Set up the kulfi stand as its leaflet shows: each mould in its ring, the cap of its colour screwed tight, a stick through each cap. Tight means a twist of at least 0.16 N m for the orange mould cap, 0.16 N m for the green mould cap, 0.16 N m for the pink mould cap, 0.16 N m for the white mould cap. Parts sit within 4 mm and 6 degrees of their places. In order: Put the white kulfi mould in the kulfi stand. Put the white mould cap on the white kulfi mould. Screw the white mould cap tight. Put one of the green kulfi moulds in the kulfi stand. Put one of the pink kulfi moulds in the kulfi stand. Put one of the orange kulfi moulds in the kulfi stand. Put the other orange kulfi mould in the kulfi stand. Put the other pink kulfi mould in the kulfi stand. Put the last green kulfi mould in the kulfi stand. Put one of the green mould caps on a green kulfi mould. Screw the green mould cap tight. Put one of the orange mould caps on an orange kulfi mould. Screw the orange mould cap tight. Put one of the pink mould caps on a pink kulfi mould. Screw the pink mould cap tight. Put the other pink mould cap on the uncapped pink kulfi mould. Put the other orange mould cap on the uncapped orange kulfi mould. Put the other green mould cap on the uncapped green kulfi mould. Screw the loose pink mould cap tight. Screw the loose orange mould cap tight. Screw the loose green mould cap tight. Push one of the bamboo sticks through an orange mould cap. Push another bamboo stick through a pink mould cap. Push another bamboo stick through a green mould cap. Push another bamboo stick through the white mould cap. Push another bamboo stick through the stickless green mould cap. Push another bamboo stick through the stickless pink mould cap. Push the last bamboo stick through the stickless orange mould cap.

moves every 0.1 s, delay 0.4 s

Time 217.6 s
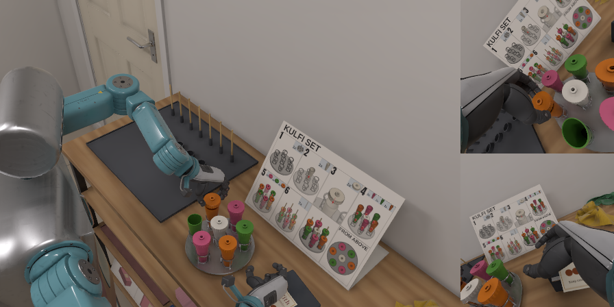C542 R523737405486544589599500516029t515516624i515577625m506544574e476694297 L490739464500600500413500451042t515482624i521425625m504426625e426683512

L500507501499500500500
L500506500
L500504500
hold
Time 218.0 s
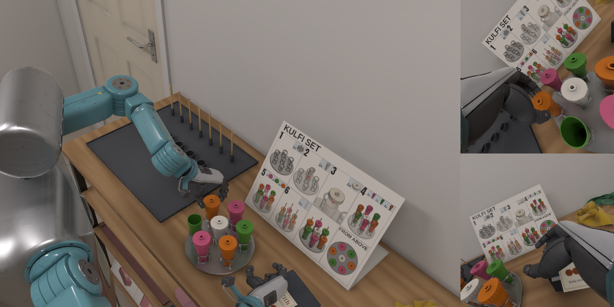C542 R523737405486544589599500516029t515516624i515577625m506544574e476694297 L489742465502600498413501451042t515482624i521425625m504426625e425684514

hold
Lt500493499i500504499m500502499
Lt501500500i500501500m500501500
Lt500501500i500499500m500499500
Lt500501500i500498500m500498500
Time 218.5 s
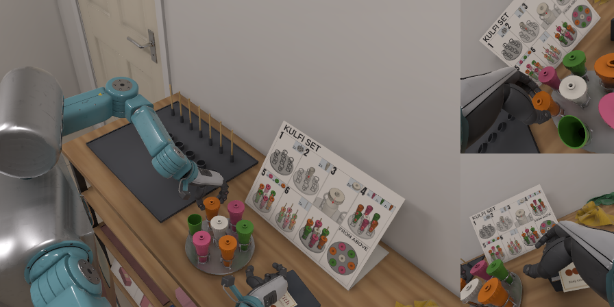C542 R523737405486544589599500516029t515516624i515577625m506544574e476694297 L489744464502600497413500451043t515483624i521424625m504425625e425686514

Lt500502500i500497500m500497500
Lt500502500i500497500m500497500
Lt500504500i500496500m500495500
hold
Lt500502500
hold
L500497500
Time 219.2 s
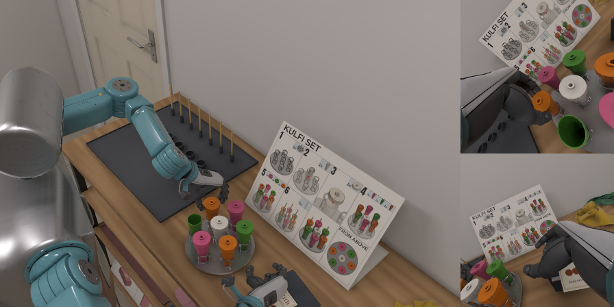C542 R523737405486544589599500516029t515516624i515577625m506544574e476694297 L489744465502600497413500451049t515486624i521421625m504422625e425686514

L500492500
L498487503
L495485508500501500500
L491487515500502500500
L485492525500503500500e476491521
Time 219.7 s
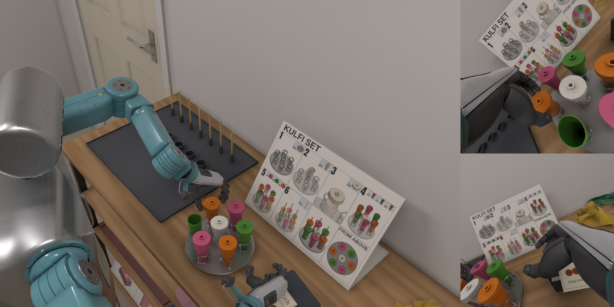C542 R523737405486544589599500516029t515516624i515577625m506544574e476694297 L489744464502600497413500451055t515488624i521419625m504419625e425686514

L480500533501504501500t500503500i500497500m501497500e467494526
L476509540501505501500e459499528
L473514543500505500500
L472516544500505500500t500501500m500499500
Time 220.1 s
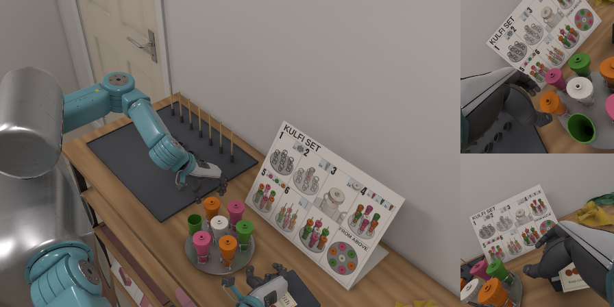C542 R523737405486544589599500516029t515516624i515577625m506544574e476694297 L487738468502600497412501452055t515488624i521419625m504419625e421683517

L473515544501505501500
L473515544501505501500
L473515544500506500500e448499511
L473516545500506500500
